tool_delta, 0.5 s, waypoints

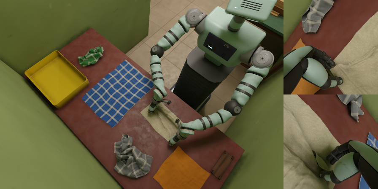R 104 1152 393, 20 96 19, -70 27 -66, 28, tips 13 19 104, 18 60 105, 4 59 105. L 228 1154 176, 16 98 14, 71 -21 67, 30, tips 13 -18 105, 18 -60 105, 3 -61 105. Base. Camera 1178, 1 91 40, 100 -1 0

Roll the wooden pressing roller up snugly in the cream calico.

R499500494499500500501t500499500i500500500m500501500 L500501494501500500499t500499500i500500500m500500500 B500500500
